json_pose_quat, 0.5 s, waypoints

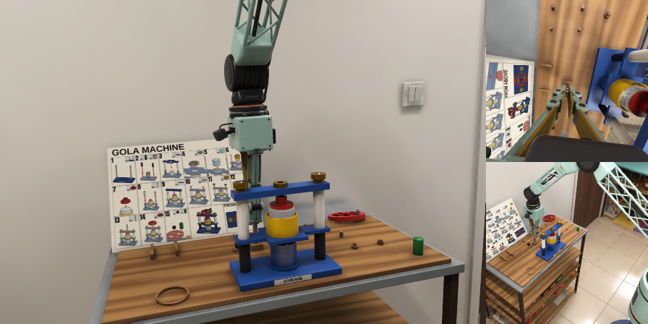R 918 -106 986, 0 0 -100, -98 19 0, 7. Base. Camera 144 268 1270, 90 -41 -18, -42 -90 -6
{"arm": {"position": [0.918, -0.106, 0.986], "rotation": [0.000, -0.635, 0.772, -0.001], "gripper": 0.007}, "base": [0.000, 0.000, 0.000]}

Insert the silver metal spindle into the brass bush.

{"arm": {"position": [0.884, -0.106, 1.111], "gripper": 0.000}}
